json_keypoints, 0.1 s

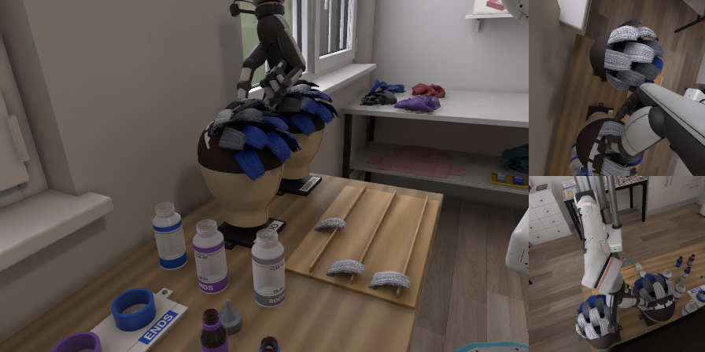R 708 236 272, -6 72 -69, -26 -68 -68, 18, tips 22 39 177, 22 92 178, 10 64 89, -14 61 80, -31 59 72. Base. Camera 106 798 449, 66 -64 -39, -71 -70 -4
{"arm": {"points": [715.2, 149.9, 355.3, 713.3, 249.1, 285.1, 703.4, 223.4, 259.2], "thumb": [22.3, 39.1, 176.6], "index": [21.6, 92.5, 177.8], "middle": [9.6, 63.9, 89.1], "ring": [-14.2, 60.9, 79.9], "little": [-31.0, 59.1, 72.3]}, "base": [0.0, 0.0, 0.000]}

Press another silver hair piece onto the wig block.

{"arm": {"points": [713.8, 152.7, 353.3, 710.5, 247.0, 278.3, 704.8, 232.0, 262.9], "thumb": [23.5, 51.2, 174.1], "index": [23.6, 80.9, 175.1], "middle": [9.6, 64.0, 89.1], "ring": [-14.4, 61.3, 79.6], "little": [-30.2, 58.6, 72.8]}, "base": [0.1, 0.0, 0.000]}
